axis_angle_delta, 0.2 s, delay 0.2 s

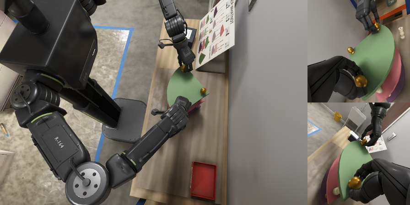R 507 -91 263, 1 -3 -100, 24 97 -2, 26, tips 14 18 104, 21 58 105, 5 55 105, -8 33 49, -18 34 43. L 506 122 263, -2 1 -100, -73 68 2, 26, tips 11 -21 105, 20 -58 105, 4 -59 105, -8 -34 48, -19 -34 44. Base. Camera 491 -308 941, -14 32 -94, 98 17 -8

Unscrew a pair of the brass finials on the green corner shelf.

right position: -0.4 0.0 0.2; rotation: 0.03 -0.01 -1.00 52.1; gripper: 3.6; thumb: -0.1 0.0 0.0; index: -0.1 0.4 0.1; middle: 0.0 0.6 0.1; ring: 0.0 0.0 0.4; little: 0.1 -0.1 0.6
left position: 0.3 0.1 0.3; rotation: -0.02 -0.01 -1.00 52.2; gripper: 3.6; thumb: 0.1 0.3 0.0; index: 0.0 -0.3 0.0; middle: 0.1 -0.2 0.0; ring: 0.0 0.0 0.5; little: 0.0 0.0 0.3
base: 0.0 0.0 0.0
